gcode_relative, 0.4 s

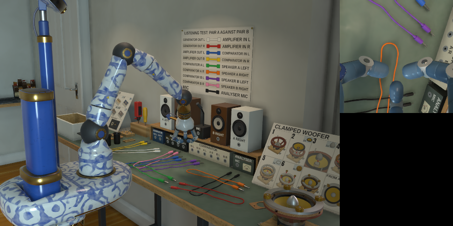R 525 -35 168, 30 27 -91, 94 -27 23, 19, tips 0 -19 132, 15 9 131, -15 9 132. Base. Camera -591 -1249 642, 63 75 -20, 77 -64 0

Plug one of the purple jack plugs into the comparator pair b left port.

G91 G1 X26.0 Y18.5 Z-25.7 A3.5 B-1.4 C-15.5 S23.0
